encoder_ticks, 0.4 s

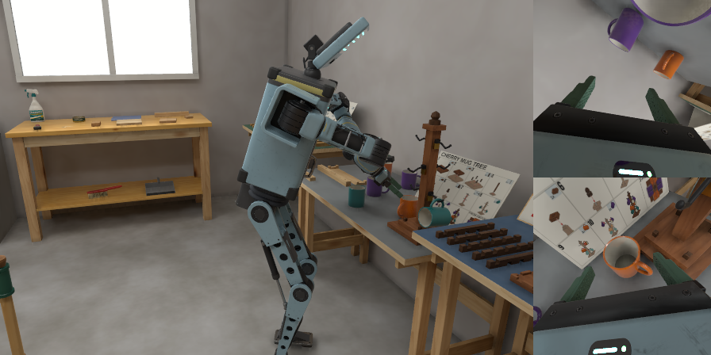R joints 83 -15 -111 77 22 -89 112, 455 144 122, 76 -5 -65, -6 -100 0, 103. L joints 97 72 -136 128 -17 -98 -29, 392 479 187, 73 62 -28, -68 67 -29, 89. Torso joints 475. Base. Camera 221 -1629 706, -19 94 -29, 98 20 0
2996,1873,791,2928,2296,1041,3321,103,3149,2864,500,3499,1858,937,1723,89,475,0,0,2048

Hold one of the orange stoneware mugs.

2981,1871,785,2868,2284,1093,3305,103,3149,2864,500,3499,1858,937,1723,90,475,0,0,2048
